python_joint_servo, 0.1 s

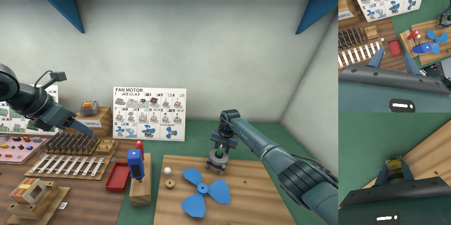R joints 60 16 -48 44 -133 90 48, 606 -222 46, -1 -1 -100, -49 -87 1, 35. L joints 127 78 -115 121 96 -66 13, 446 288 312, 44 -25 -86, -50 -86 0, 56. Torso joints 436. Base. Camera 118 4 584, 84 4 -54, 5 -100 0
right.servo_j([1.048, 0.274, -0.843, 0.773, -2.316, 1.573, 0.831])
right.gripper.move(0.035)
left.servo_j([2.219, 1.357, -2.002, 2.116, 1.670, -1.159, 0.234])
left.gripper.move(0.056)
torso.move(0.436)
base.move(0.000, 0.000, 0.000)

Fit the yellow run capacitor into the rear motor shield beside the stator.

right.servo_j([1.043, 0.270, -0.844, 0.762, -2.314, 1.566, 0.828])
right.gripper.move(0.029)
left.servo_j([2.219, 1.358, -2.002, 2.117, 1.669, -1.159, 0.234])
